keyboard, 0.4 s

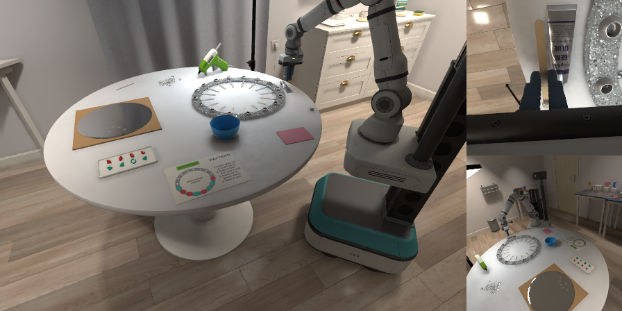R 276 514 1298, -2 100 0, -94 -2 -34, 9. Base. Camera 557, -1 62 79, 100 2 0

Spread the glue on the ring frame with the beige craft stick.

> a84 r25 s52 k4 e13 j4 x3
